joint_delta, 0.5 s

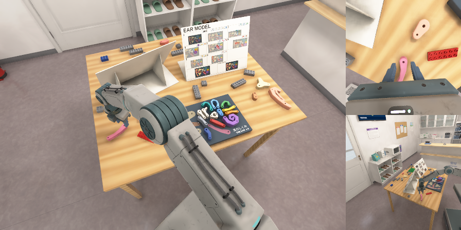R joints -84 70 14 55 -16 57 78, 61 677 54, 0 -1 -100, 33 -94 1, 40. Torso joints 522. Base. Head 48 58. Camera -30 202 788, 35 39 -85, 74 -67 0

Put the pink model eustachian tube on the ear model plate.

R498530496495501472503474 B500500500 E499500
